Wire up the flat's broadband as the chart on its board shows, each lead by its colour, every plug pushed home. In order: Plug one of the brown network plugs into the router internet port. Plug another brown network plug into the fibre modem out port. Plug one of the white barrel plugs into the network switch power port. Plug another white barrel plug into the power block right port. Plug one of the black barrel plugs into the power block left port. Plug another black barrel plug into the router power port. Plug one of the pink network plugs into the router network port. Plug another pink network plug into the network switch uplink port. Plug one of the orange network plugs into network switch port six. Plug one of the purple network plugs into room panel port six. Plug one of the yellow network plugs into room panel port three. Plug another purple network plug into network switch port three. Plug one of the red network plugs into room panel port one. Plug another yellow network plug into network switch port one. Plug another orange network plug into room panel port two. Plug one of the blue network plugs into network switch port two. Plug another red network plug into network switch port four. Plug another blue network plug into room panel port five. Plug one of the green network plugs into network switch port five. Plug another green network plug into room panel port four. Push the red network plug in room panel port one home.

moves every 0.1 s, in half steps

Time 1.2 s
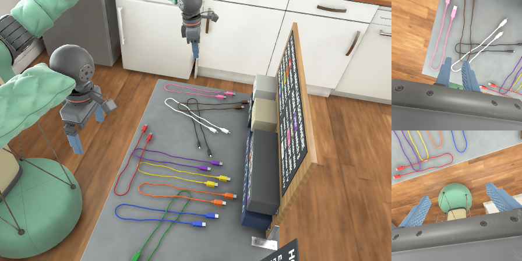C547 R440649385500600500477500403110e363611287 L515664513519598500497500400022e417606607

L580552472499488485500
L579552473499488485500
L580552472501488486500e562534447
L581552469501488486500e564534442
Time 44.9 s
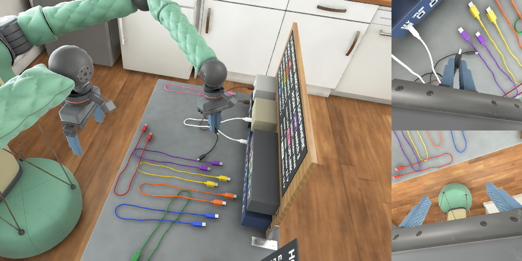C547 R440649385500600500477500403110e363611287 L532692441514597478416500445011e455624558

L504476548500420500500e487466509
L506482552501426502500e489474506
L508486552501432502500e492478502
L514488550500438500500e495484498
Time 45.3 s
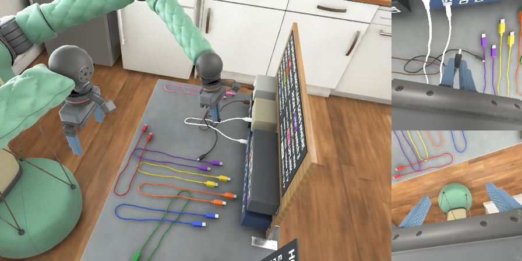C547 R440649385500600500477500403110e363611287 L534689451523597488455500411011e451616562

L520488548500446500500e499490494
L530488550500456500500
L541488550500468500500
L557492551500482500500
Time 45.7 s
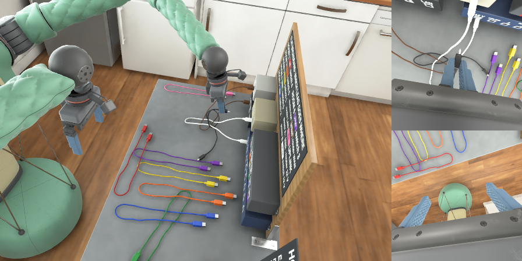C547 R440649385500600500477500403110e363611287 L541687461525597495482500402011e450613563

L570496548e514522481
L574506539
L572516527
L560520510
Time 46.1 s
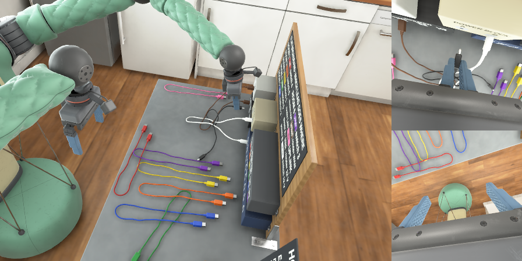C547 R440649385500600500477500403110e363611287 L555689468525597495483499401011e452618560

L547512499
L527504494
hold
hold
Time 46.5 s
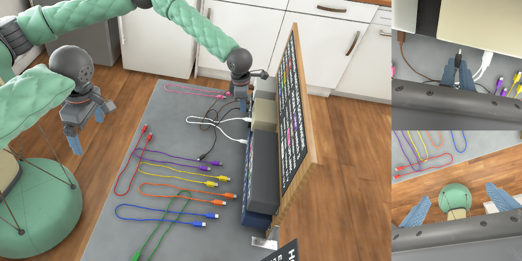C547 R440649385500600500477500403110e363611287 L561691468525597495483500401011e455621556

hold
hold
hold
L501498502
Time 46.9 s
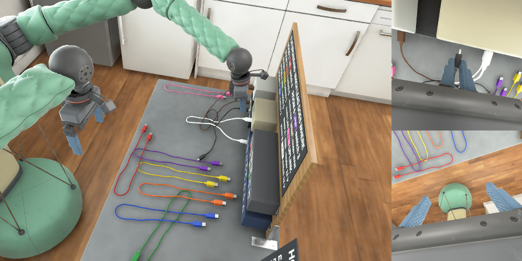C547 R440649385500600500477500403110e363611287 L562691467525597495483500401011e455621556

L505496502500500496500e508506482
L509496500499500494500e508508482
L511494499e510508476
L511498499e512514473
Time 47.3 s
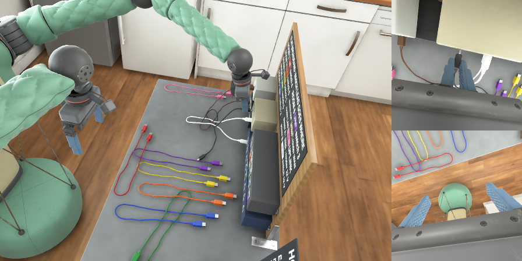C547 R440649385500600500477500403110e363611287 L564691467528596495483500401011e455620556

L511496499e512516473
L510498497
L511498499
L512498498
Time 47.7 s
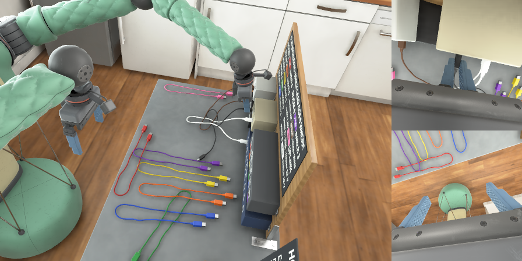C547 R440649385500600500477500403110e363611287 L565691467527596495483500401011e455621554

L514498497
L512498498
L513498499
hold
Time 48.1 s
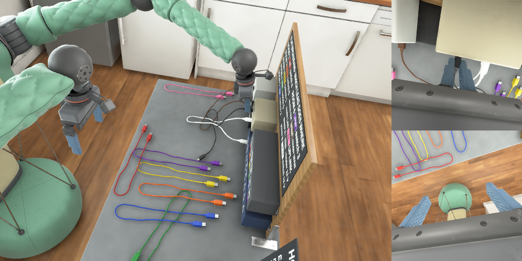C547 R440648385500600500477500403110e363611287 L566691467526597495483500401011e456622552

L513498499
hold
L511498499
L506498499
L500498500499500494510
L500498500499500494509
